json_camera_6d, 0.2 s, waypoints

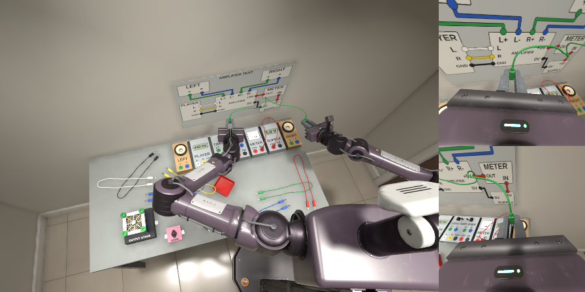R 401 -111 1156, -33 -50 80, 93 -34 17, 11. L 49 -113 1154, 0 -68 74, 100 0 1, 11. Base. Camera 2067, 0 -45 -89
{"right": {"position": [0.401, -0.111, 1.156], "rotation": [-0.180, -0.795, -0.579, 0.925, -0.337, 0.174], "gripper": 0.011}, "left": {"position": [0.049, -0.113, 1.154], "rotation": [0.006, -0.736, -0.677, 1.000, 0.002, 0.006], "gripper": 0.011}, "base": [0.000, 0.000, 0.000]}

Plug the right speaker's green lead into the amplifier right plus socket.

{"right": {"position": [0.392, -0.138, 1.182], "rotation": [-0.180, -0.795, -0.579, 0.925, -0.336, 0.174], "gripper": 0.000}, "left": {"position": [0.045, -0.128, 1.162], "rotation": [0.004, -0.737, -0.676, 1.000, -0.002, 0.008], "gripper": 0.000}, "base": [0.000, 0.000, 0.000]}
